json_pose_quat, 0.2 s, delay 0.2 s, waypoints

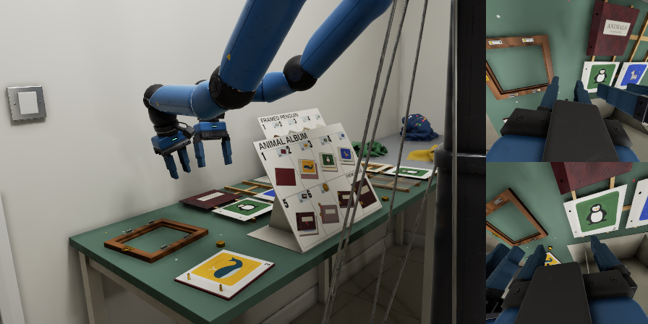R 586 -92 176, -25 17 -95, -26 -96 -10, 89. L 619 28 171, 2 -27 -96, -25 -93 26, 33. Base. Camera -201 824 433, 58 -78 -21, -81 -59 -5
{"right": {"position": [0.586, -0.092, 0.176], "rotation": [0.067, -0.981, 0.125, 0.134], "gripper": 0.089}, "left": {"position": [0.619, 0.028, 0.171], "rotation": [0.135, 0.983, -0.124, 0.025], "gripper": 0.033}, "base": [0.000, 0.000, 0.000]}

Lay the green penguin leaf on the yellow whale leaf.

{"right": {"position": [0.576, -0.112, 0.156], "rotation": [0.066, -0.981, 0.125, 0.135]}, "left": {"position": [0.609, 0.008, 0.151], "rotation": [0.136, 0.982, -0.129, 0.027]}, "base": [0.000, 0.000, 0.001]}
